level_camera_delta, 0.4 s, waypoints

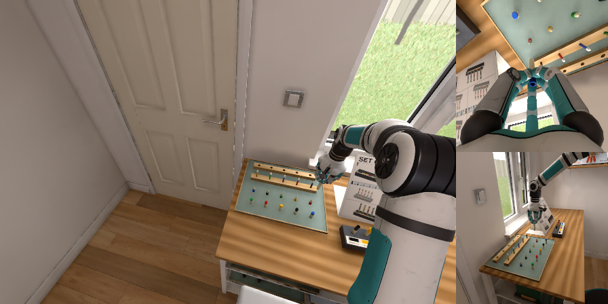R 416 665 543, 2 100 7, 13 -7 99, 8, tips 0 -9 147, 11 -3 147, 8 10 147, -8 11 147, -11 -4 147. Base. Camera 845, 0 68 73, 100 0 0

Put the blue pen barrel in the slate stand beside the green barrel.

R619500406499500500492t500508496i494502497m492491494r506491494l507504496 B500500500
